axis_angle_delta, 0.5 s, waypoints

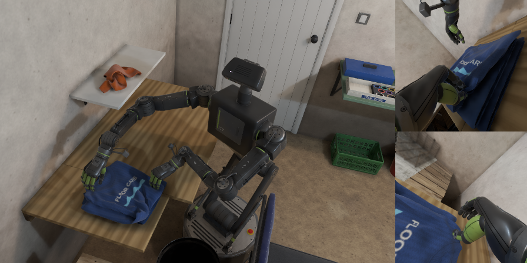R 698 -261 136, 21 4 -98, 92 33 21, 40, tips 15 19 124, 21 74 125, 4 74 125, -12 75 122, -27 77 109. L 457 -145 61, 39 -7 -92, -90 18 -39, 0, tips 15 -36 125, 22 -51 126, 3 -52 125, -13 -48 122, -28 -49 109. Base. Camera 1115 699 1327, -57 -51 -65, -71 70 7

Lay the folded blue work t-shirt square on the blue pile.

right position: 0.1 0.0 0.0; rotation: 0.35 -0.53 0.77 0.3; gripper: 4.0; thumb: 0.0 0.0 0.0; index: 0.0 0.0 0.0; ring: 0.0 0.0 0.0; little: 0.0 0.0 0.0
left position: 0.0 0.0 0.7; rotation: 0.68 0.40 0.62 0.2; gripper: 0.0; thumb: 0.6 -4.6 -2.8; index: -0.3 2.6 -1.4; middle: 0.2 1.3 -0.7; ring: 0.0 0.0 0.0; little: 0.0 0.0 0.0
base: 0.0 0.0 0.0
